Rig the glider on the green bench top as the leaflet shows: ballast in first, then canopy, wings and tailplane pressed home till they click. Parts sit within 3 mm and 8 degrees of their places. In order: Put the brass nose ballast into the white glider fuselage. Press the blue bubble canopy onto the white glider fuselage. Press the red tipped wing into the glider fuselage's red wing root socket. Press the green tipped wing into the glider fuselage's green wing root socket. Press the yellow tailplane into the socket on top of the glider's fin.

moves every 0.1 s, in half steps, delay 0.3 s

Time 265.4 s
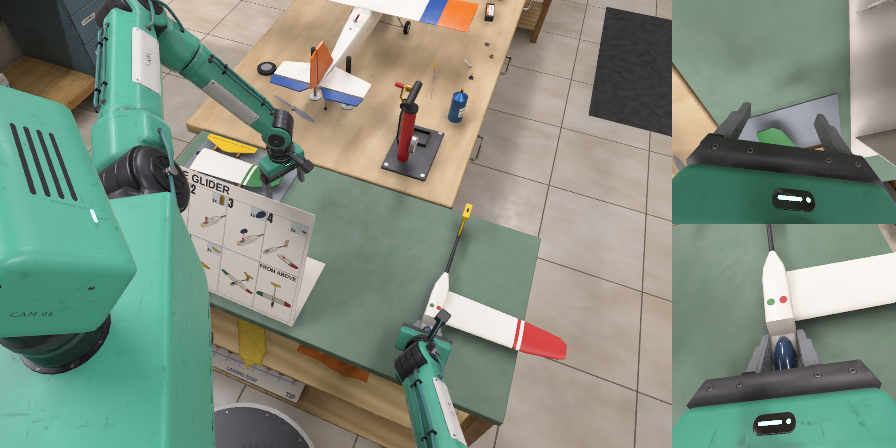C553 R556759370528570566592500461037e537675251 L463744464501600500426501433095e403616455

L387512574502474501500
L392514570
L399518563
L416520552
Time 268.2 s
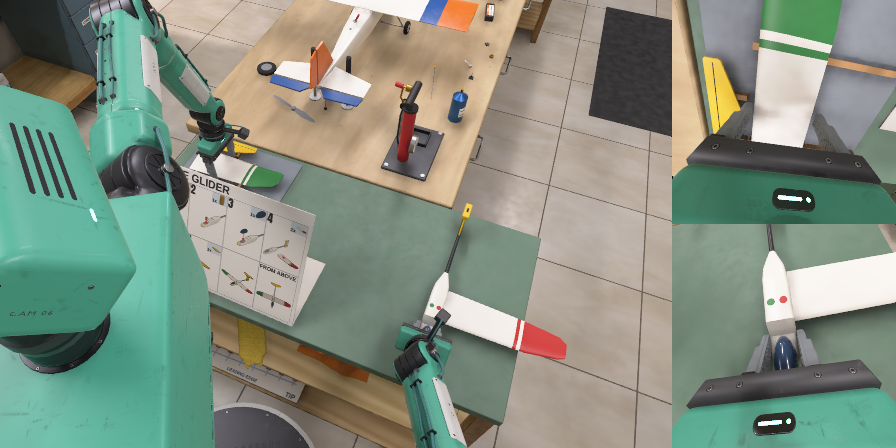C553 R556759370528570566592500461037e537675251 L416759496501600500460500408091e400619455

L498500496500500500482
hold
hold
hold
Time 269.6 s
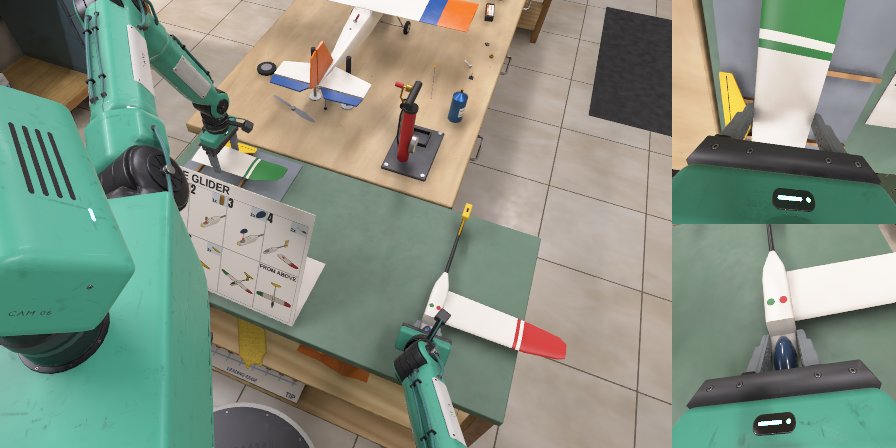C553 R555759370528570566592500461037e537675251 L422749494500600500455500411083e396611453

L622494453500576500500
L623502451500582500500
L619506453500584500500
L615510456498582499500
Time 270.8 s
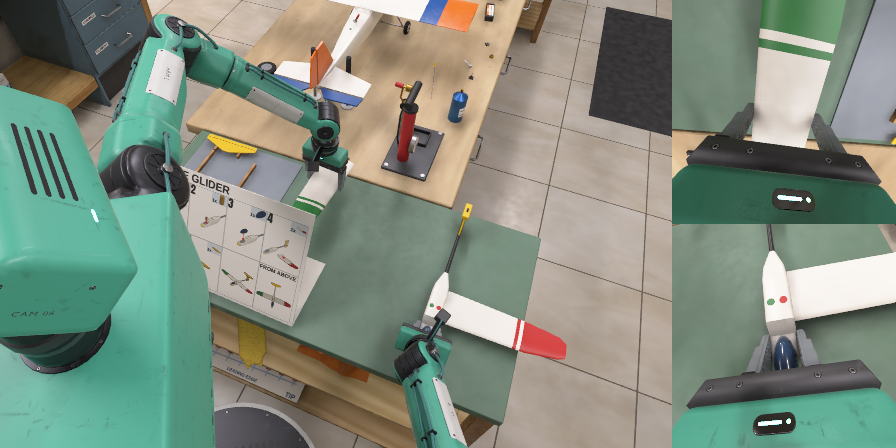C553 R556759370528570566592500461037e537676251 L496744467499600499416500554083e417635458

L564524394500580500500
L548524383501578498500
L527524374501574498500
L511524366500570500500
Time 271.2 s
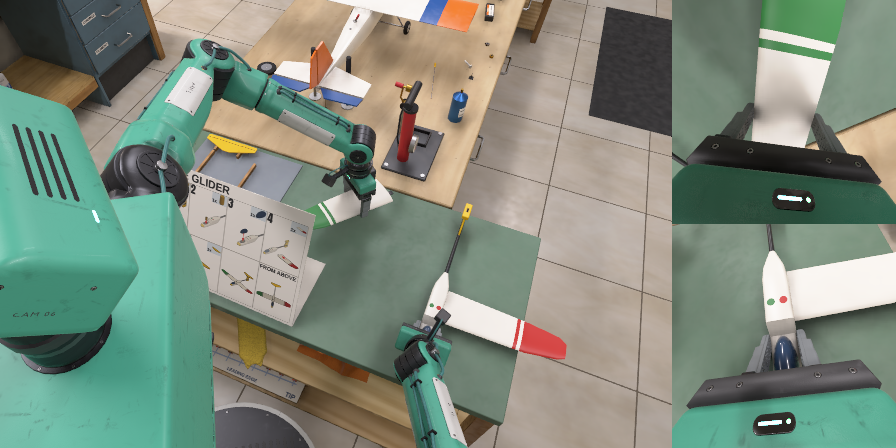C553 R556759370528570566592500461037e537676251 L516748451499600500463500593083e433647456

L504524366499560502500e555536478
L505524367499550502500
L513520384500528500500
L518518402500510500500
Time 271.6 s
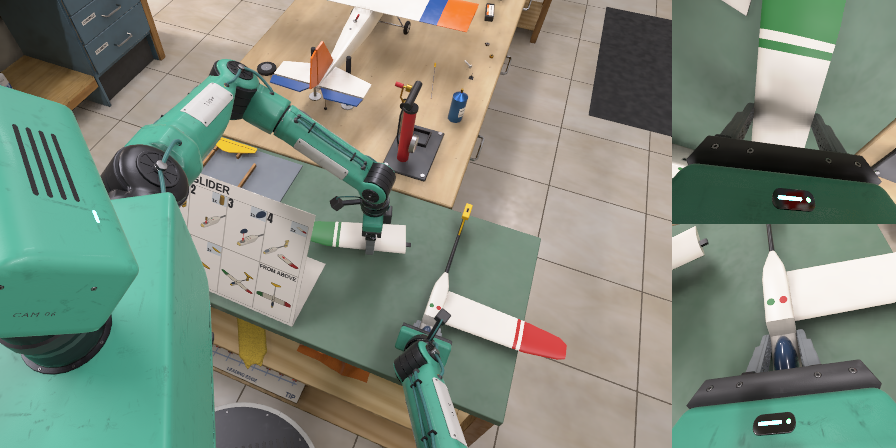C553 R555759370528570566592500461037e537676251 L523753425500600501517499599083e443656453

L528510435
L533504464
L523500486
L506500494
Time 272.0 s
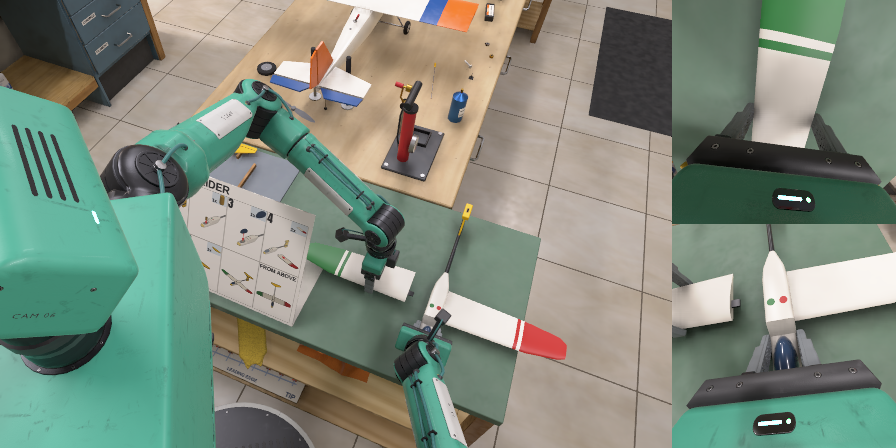C553 R556759370528570566592500461037e537676251 L526758400500600500540500592083e455664447

hold
hold
hold
hold
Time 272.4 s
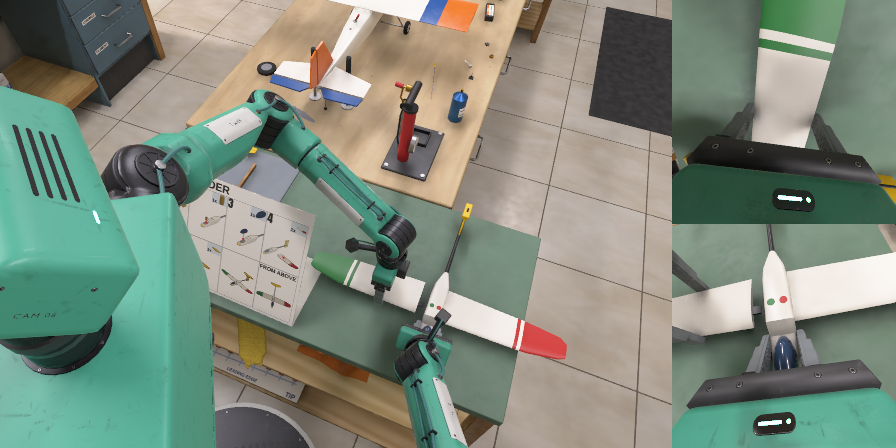C553 R556759370528570566592500461037e537676251 L531758396500600500540500592083e459667444

L499500497
L503498495
L506498494
L506498494
L506500494
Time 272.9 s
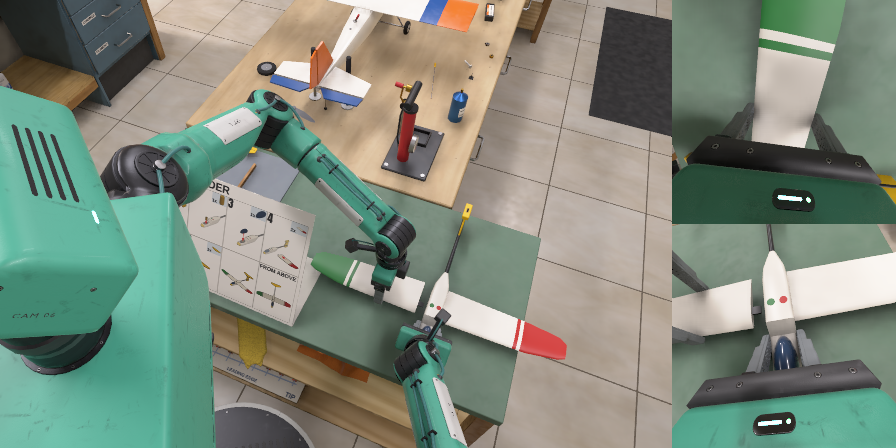C553 R555759370528570566592500461037e537676251 L531758396500600500540500592083e459667444

L506500494
L504500493
L504500493
L506500494
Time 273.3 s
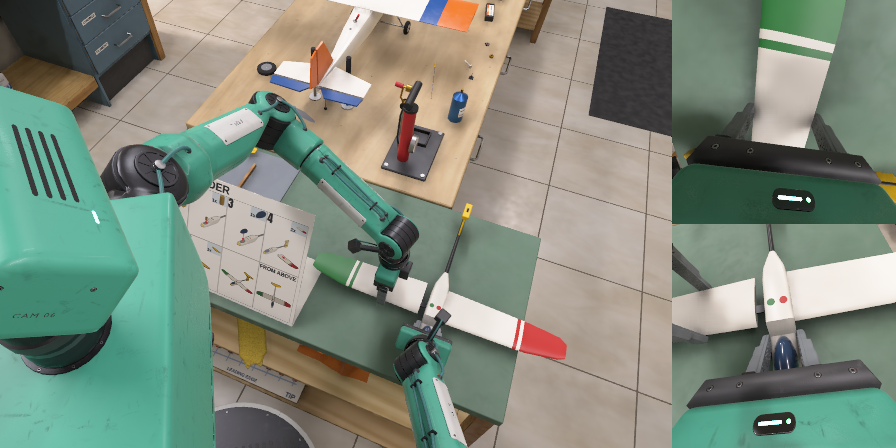C553 R555759370528570566592500461037e537676251 L532758395500600500540500592083e461667444

L506500494
L506500494
L506500494
L506500494
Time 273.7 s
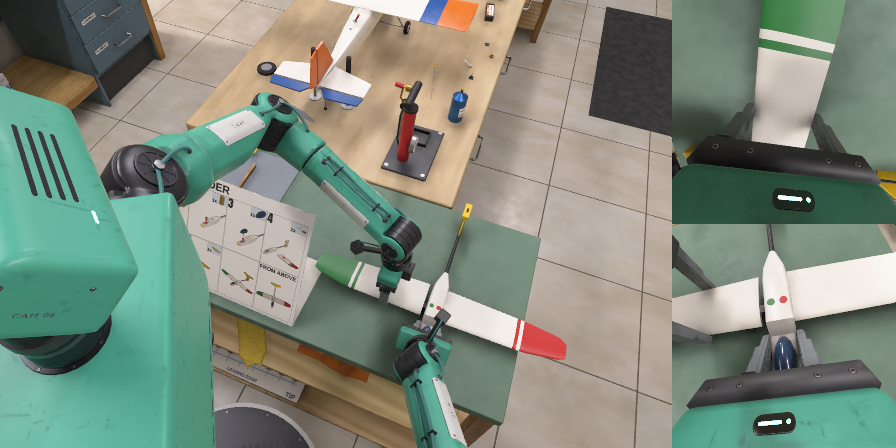C553 R555759370528570566592500461037e537676251 L534758395500600500540500592083e462668443

L506500494
hold
L502500497
L499500497
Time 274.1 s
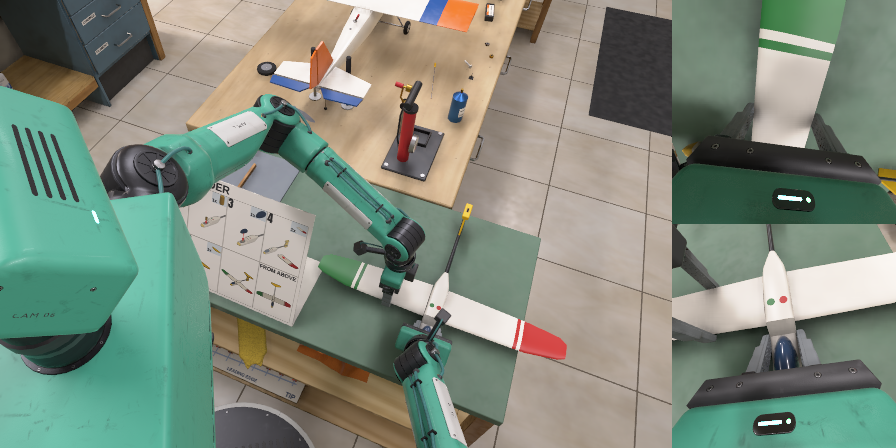C553 R556759370528570566592500461037e537676251 L535758394500600500540500592083e463668442

L497500498
L494500498
L493500500
hold
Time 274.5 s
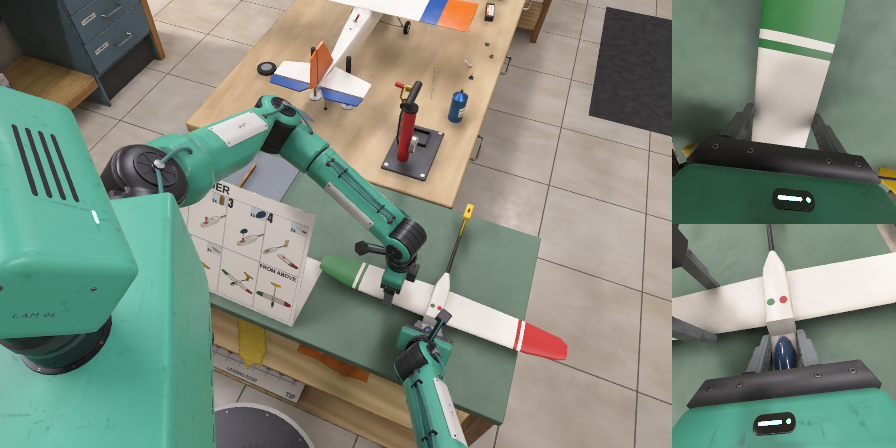C553 R556759369528570566592500461037e537676251 L536758394500600500540500592083e464668442

hold
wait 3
L499500497500500500514
L499500497500500500511
hold
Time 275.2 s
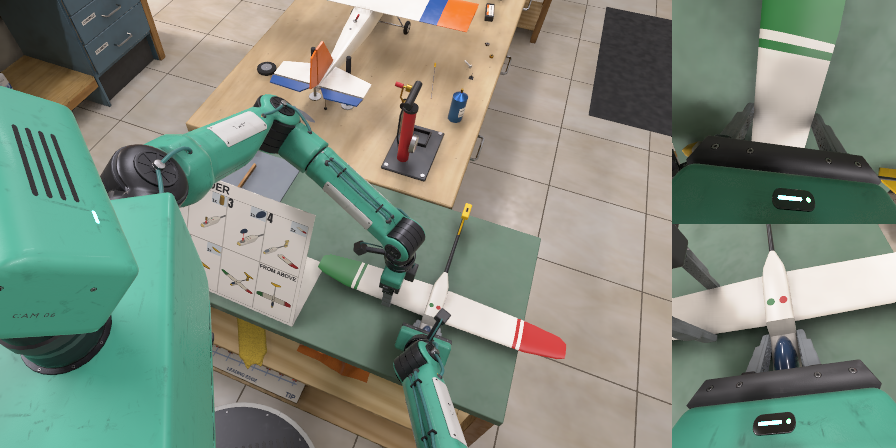C553 R555759370528570566592500462037e537675251 L535758394500600500540500592083e463668442

hold
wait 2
L498478496
L496456499
L481448514
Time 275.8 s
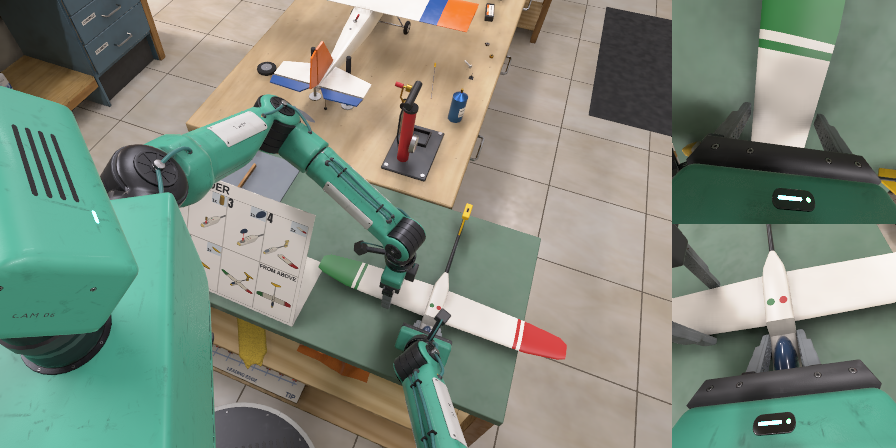C553 R556759370528570566592500461037e537676251 L535758394500600500540500592094e463668442

L462452533500500500503
L437466559e438452541
L419480581500500500491
L409492591
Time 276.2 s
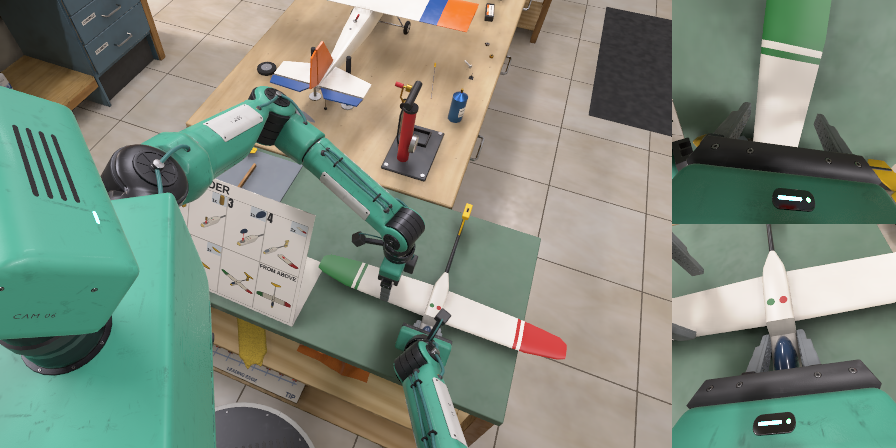C553 R556759370528570566592500461037e537675251 L533749396500600500540500592094e461665445

L407496592500500500488
L406500589
L407500592500500500495
L407500592
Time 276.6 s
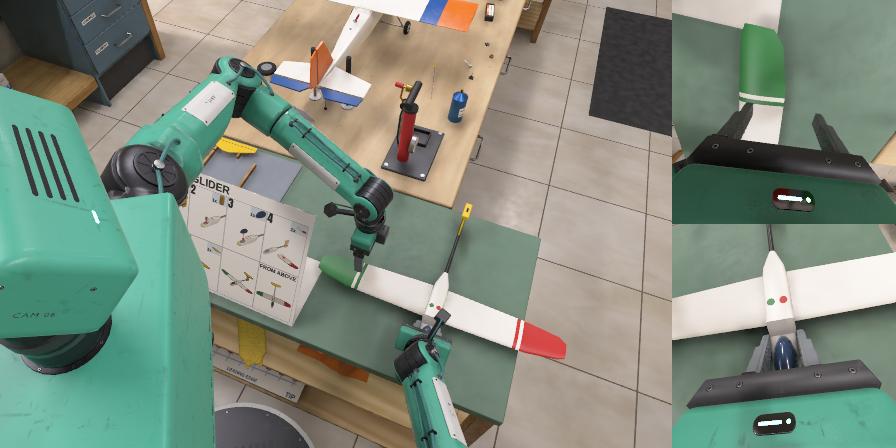C553 R555759370528570566592500461037e537676251 L517746414500600500540500592084e443654454

L406500594502500501496
L408500593
L408500593500500500495
L406500594
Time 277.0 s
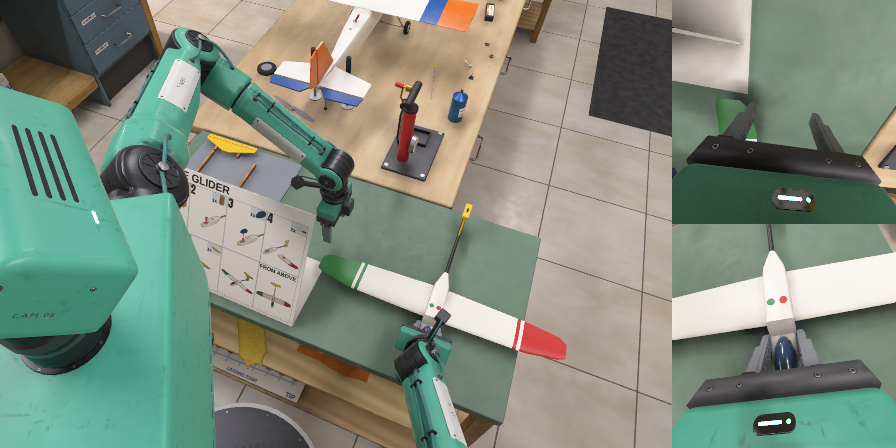C553 R555759370528570566592500461037e537676251 L497745434500600500540500592075e423640458

L407500592500500500495
L407500592
L407500592500500500496
L406500594
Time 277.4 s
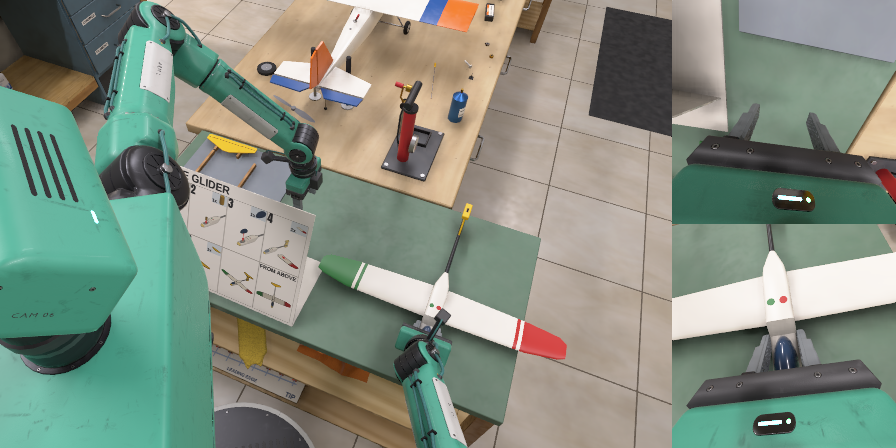C553 R555759370528570566592500461037e537676251 L478746454500600500540500592065e409627457

L408500593e480488494
L407500592
L407500592503500499500
L405502591
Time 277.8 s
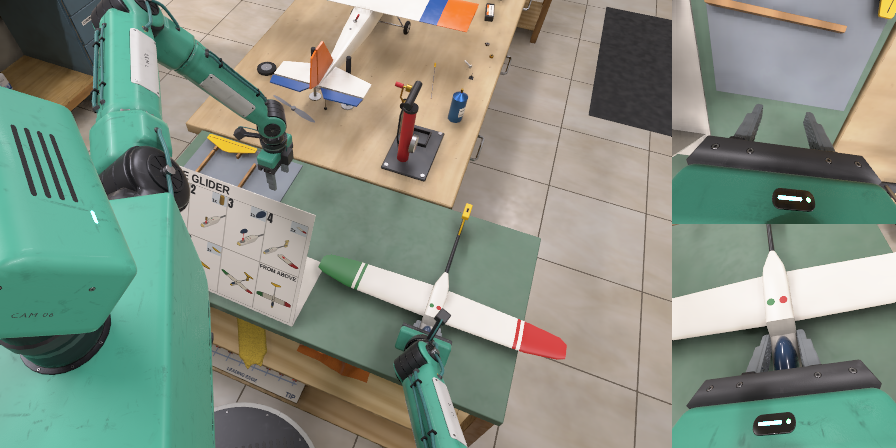C553 R555759370528570566592500461037e537676251 L458746475500600499540501592061e402617455

L407500592
L408500593
L410504590
L422512576
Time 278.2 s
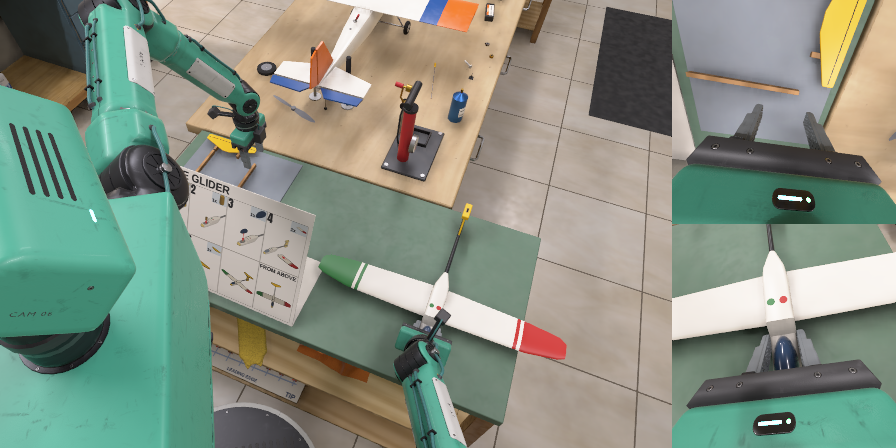C553 R555759370528570566592500461037e537675251 L439746495500600500540500592061e398615454

L439520561
L465530535
L485534512
L497524498
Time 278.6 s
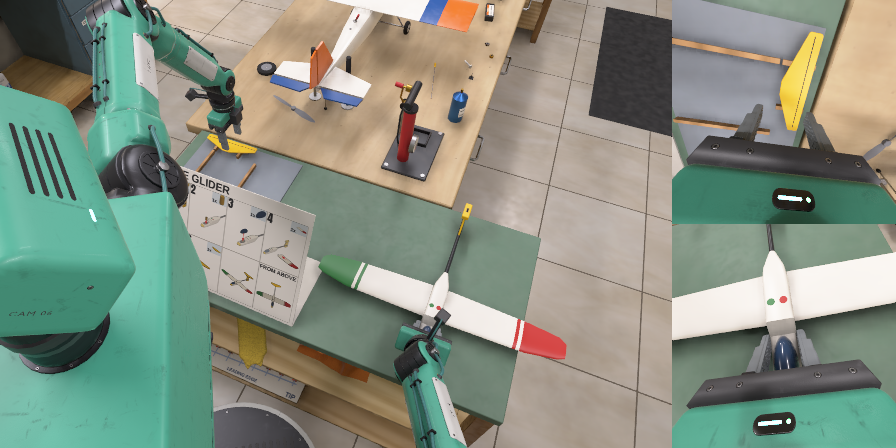C553 R555759370528570566592500461037e537675251 L421748513500600500540500592061e399619454

hold
hold
hold
hold
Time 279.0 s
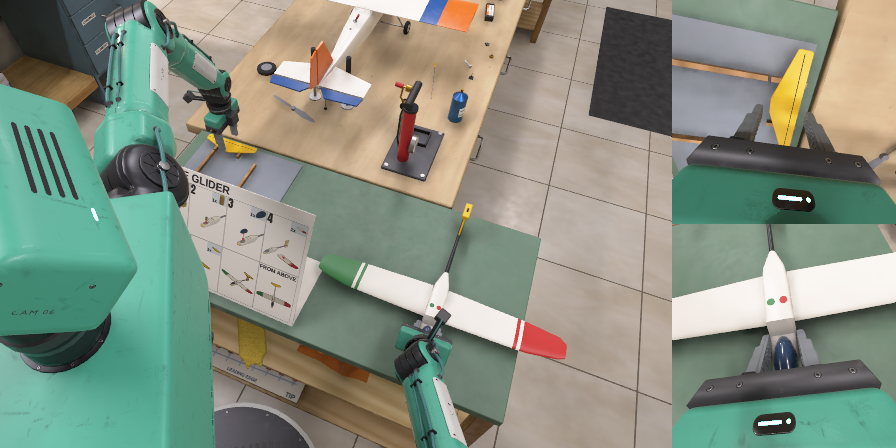C553 R556759370528570566592500461037e537675251 L418754517500600500540500592061e404625456

hold
L497508498500498500500
L497518498
L499522497
L499518497
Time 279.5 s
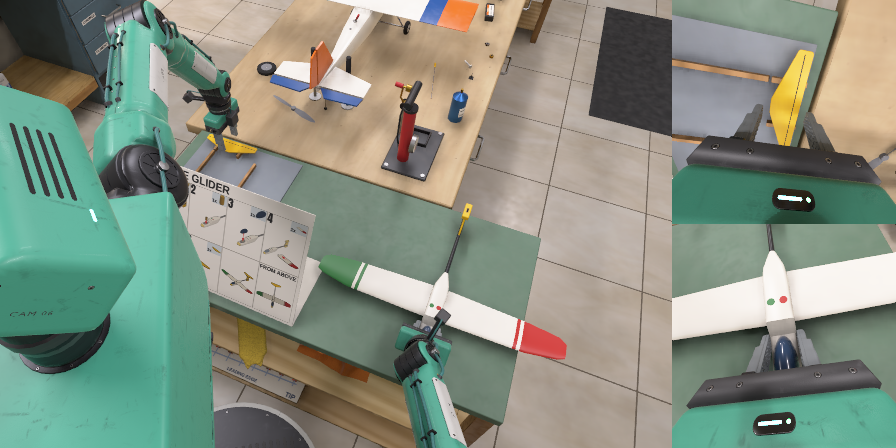C553 R555759370528570566592500461037e537675251 L418754517500600500540500591061e404625456

L498510496
L499504494
L498500496
L498498496500500500475
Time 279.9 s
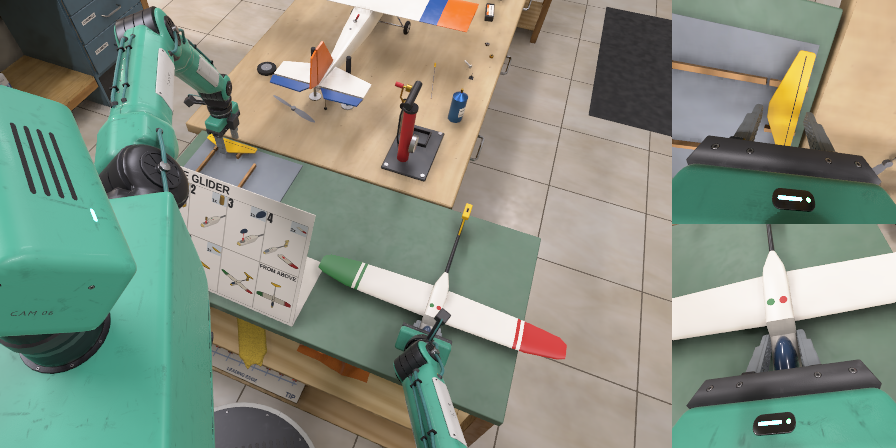C553 R556759370528570566592500461037e537675251 L418758517500600500540500592061e407629457

hold
hold
hold
hold
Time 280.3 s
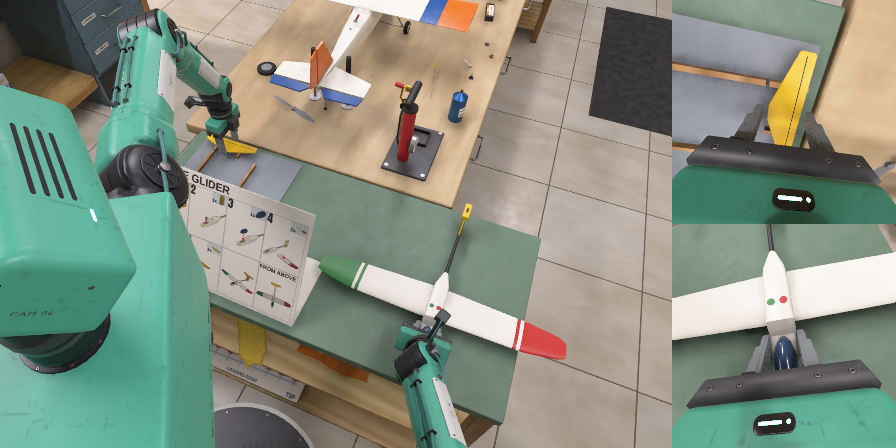C553 R555759370528570566592500461037e537675251 L418759517500600500540500592051e408630457

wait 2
L499478494
L503456492
L521442483
L547444471
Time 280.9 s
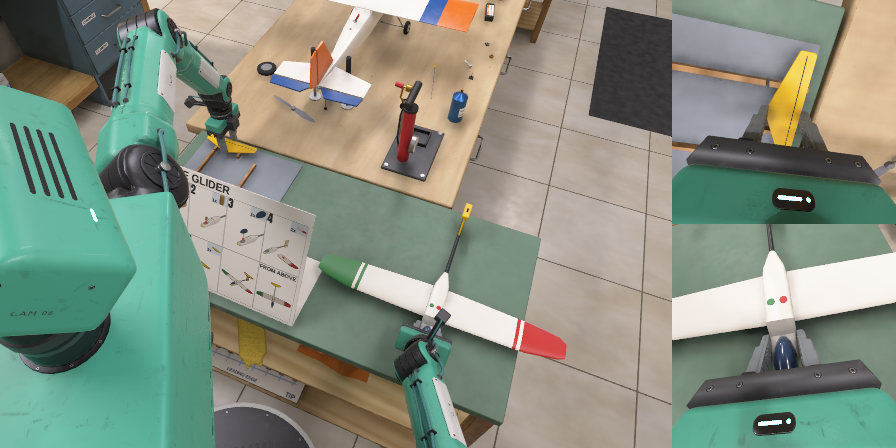C553 R555759370528570566592500461037e537675251 L418758517500600500540500592047e408630457

L581454457
L605468445
L618478441
L620482440
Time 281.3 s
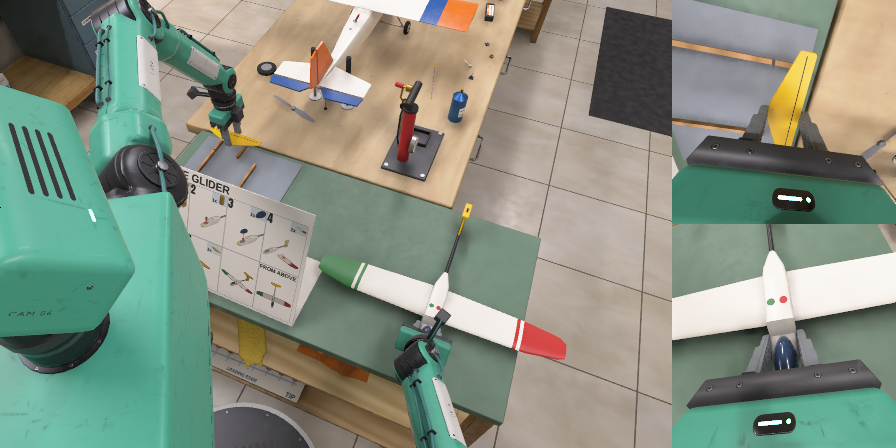C553 R555759369528570566592500461037e537675251 L425747514500600500540500592047e401621455

L619484439
L619486439
L619486439
L620484440
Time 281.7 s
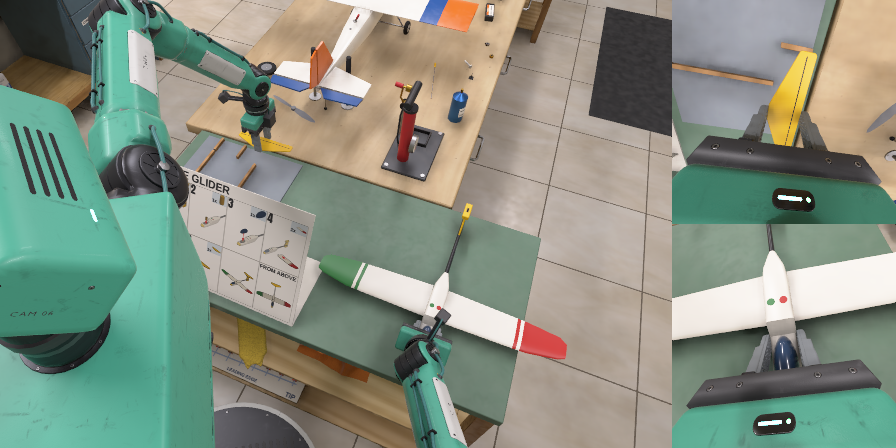C553 R556759370528570566592500461037e537675251 L450742502500600500540500592047e400618455

L620484440
L619486439
L619486439
L621484438
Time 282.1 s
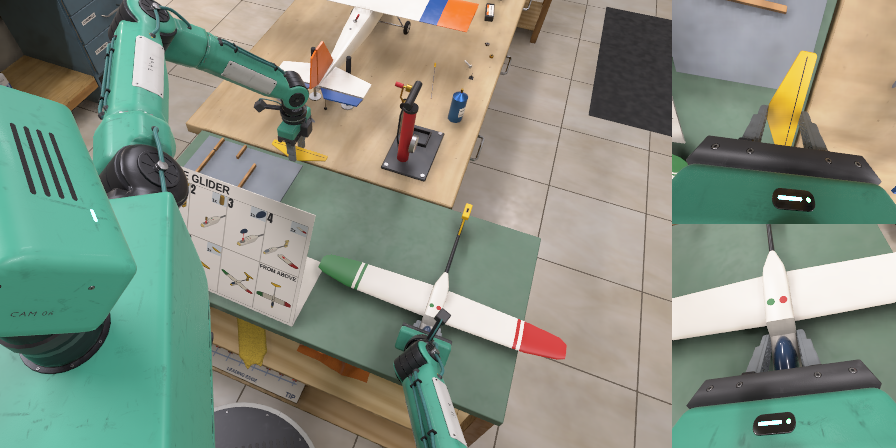C553 R555759370528570566592500461037e537675251 L476738490500600500540500592047e406624456

L620484440e593552503
L619486439
L620482440
L618486441
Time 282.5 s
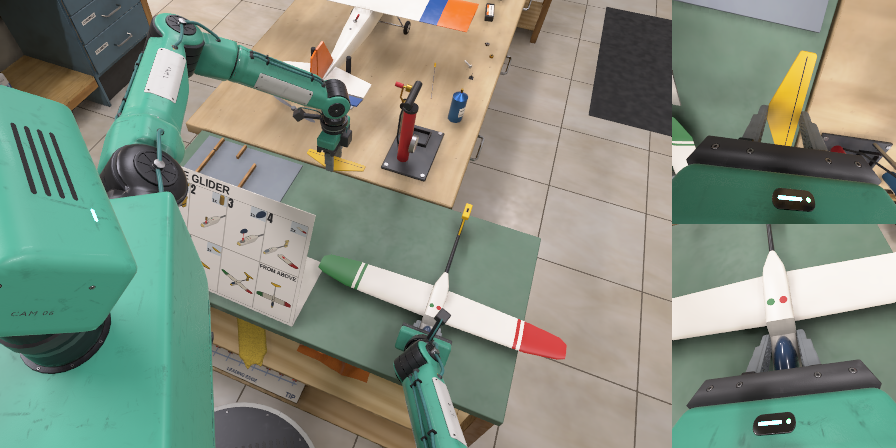C553 R555759370528570566592500461037e537675251 L502735477500600500539500592047e418633458

L620484440
L619484439
L620484437
L618484441e625528458
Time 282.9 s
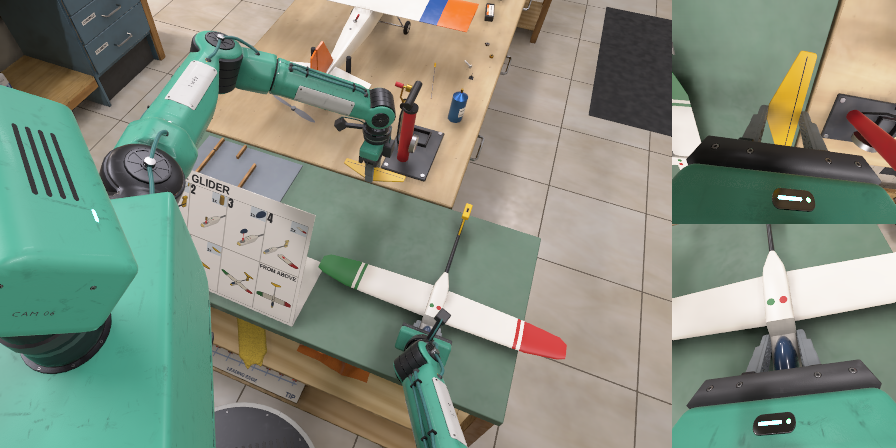C553 R555759370528570566592500461037e537675251 L528732465500600500539500592047e436641457

L618484441e627522449
L620484440e631520438
L619488439
L615492441
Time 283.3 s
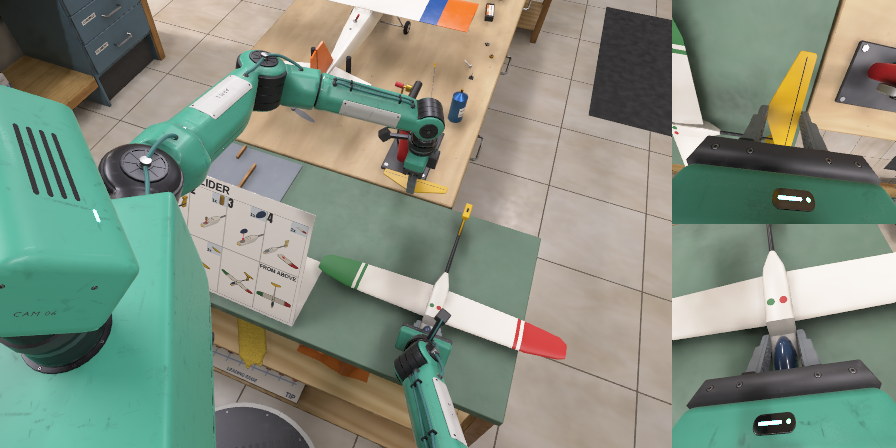C553 R555759370528570566592500461037e537675251 L553729453500600500539500592047e458648451

L592508450
L565524463
L531536482
L504538493
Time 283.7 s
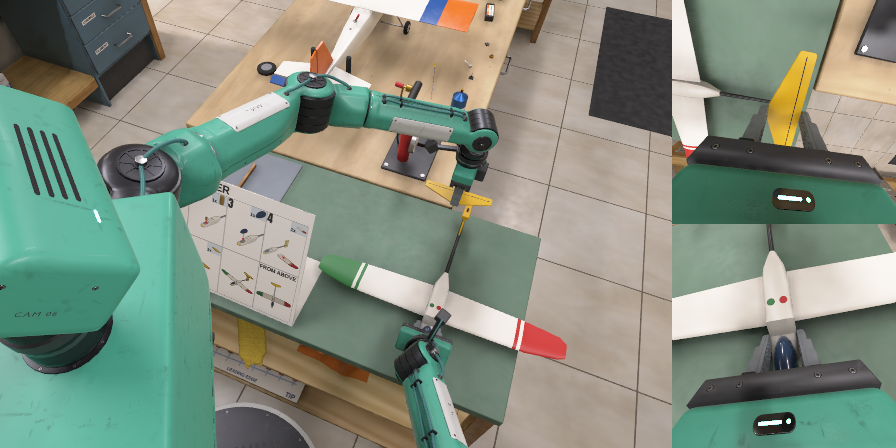C553 R556759370528570566592500461037e537676251 L579727441500600500539500592047e483650438

L494526498
hold
hold
hold
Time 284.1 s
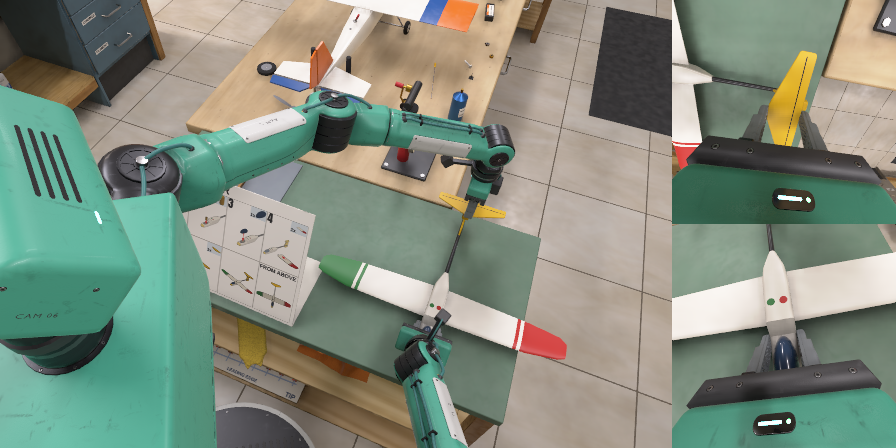C553 R555759370528570566592500461037e537676251 L585734438500600500539500592047e493654429

hold
hold
hold
hold
hold
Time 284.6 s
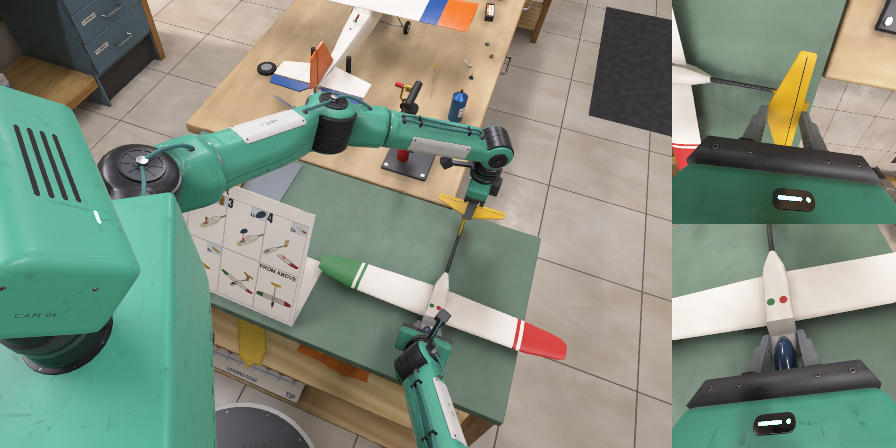C553 R556759370528570566592500461037e537676251 L585734438500600500539500592047e493655429

L495498497
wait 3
L496500499
L496500502
L497500505
L497500505
L497502505
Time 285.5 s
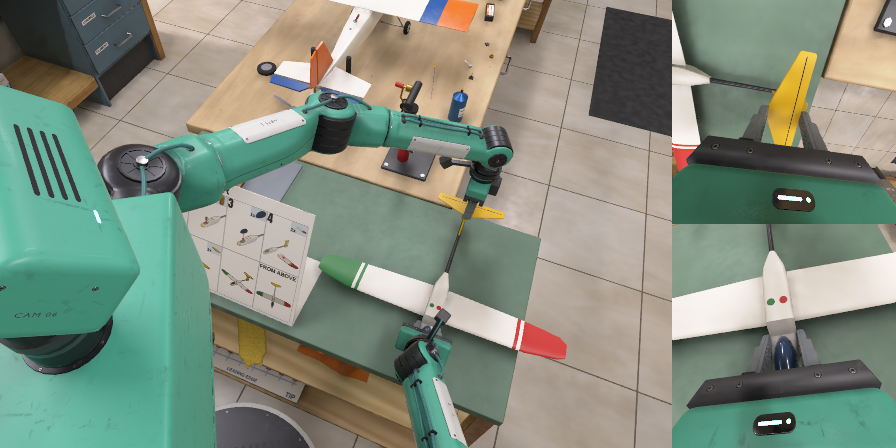C553 R555759370528570566592500461037e537676251 L585735439500600500539500592047e493655429

L497502505
L498502506
L497500505
L496502502
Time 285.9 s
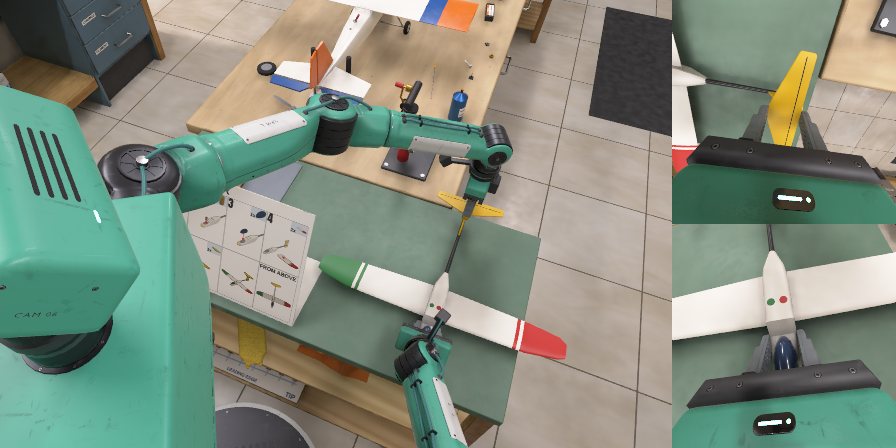C553 R555759370528570566592500461037e537676251 L585735440500600500539500592047e493655428

L496504499
L496504495
L496504495
L495506497
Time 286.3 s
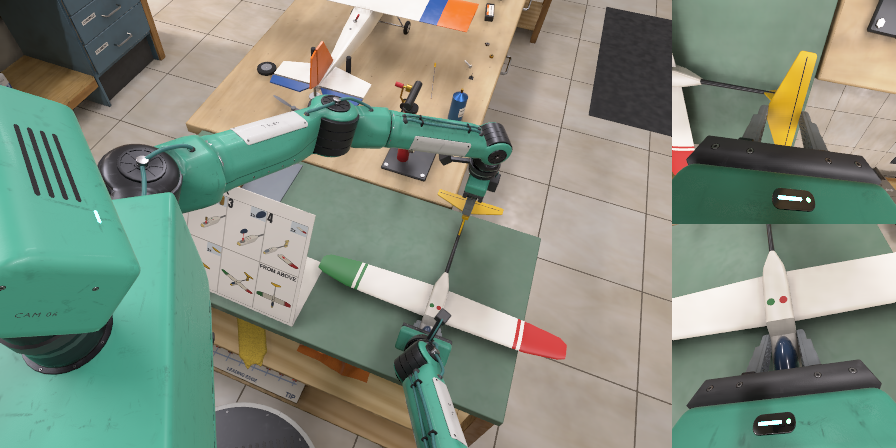C553 R555759370528570566592500461037e537676251 L585736442500600500539500592047e494655427

L495506497
L493506496
L493504496
L495506497
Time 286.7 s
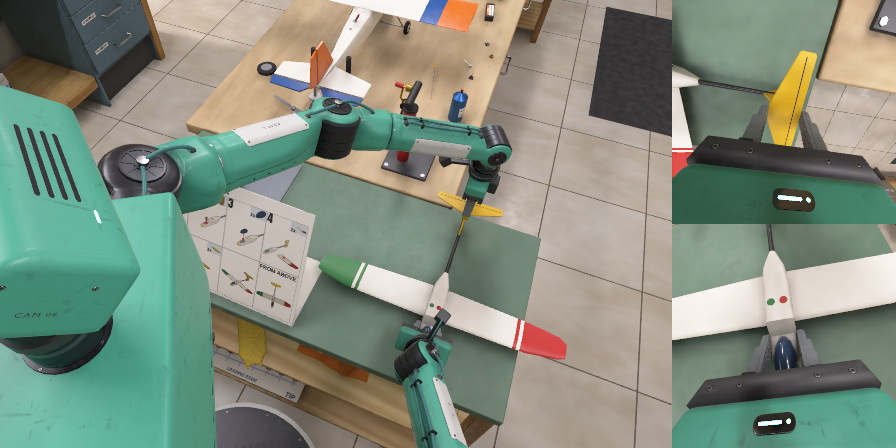C553 R555759370528570566592500461037e537676251 L586738442500600500539500592047e494656426

L495506497
L495506497
L495504497
L495506497
